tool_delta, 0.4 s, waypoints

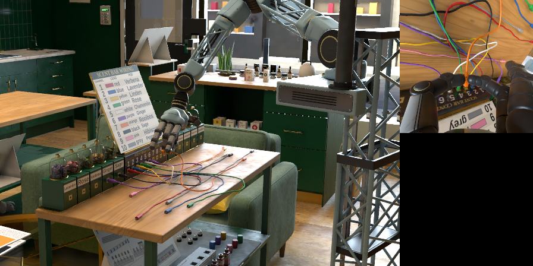R -117 593 2277, -23 88 -41, -19 -46 -87, 3, tips 0 -14 158, 30 94 177, 0 12 160, -30 93 177. Base. Camera 1569, 0 22 98, 100 -2 0

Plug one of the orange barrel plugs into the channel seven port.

R474420512496490520497t500513492i500500499m500479486r500501500 B500500500
